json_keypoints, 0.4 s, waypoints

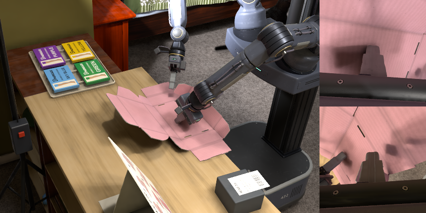R 492 -107 765, 45 52 -73, -48 -55 -68, 0. L 561 64 731, 15 -48 -87, 8 -87 49, 0. Base. Camera 1367 1221 1870, -42 -68 -61, -87 50 4
{"right": {"points": [438.6, -168.6, 852.7, 496.9, -101.0, 771.9, 487.3, -112.1, 758.3]}, "left": {"points": [543.2, 121.1, 835.2, 562.1, 55.2, 736.2, 560.6, 72.6, 726.4]}, "base": [0.0, 0.0, 0.000]}

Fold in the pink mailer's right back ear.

{"right": {"points": [524.0, -243.2, 834.9, 564.1, -150.9, 768.8, 553.8, -159.4, 753.7]}, "left": {"points": [540.6, 120.7, 830.2, 558.2, 55.0, 730.7, 556.6, 72.7, 720.8]}}
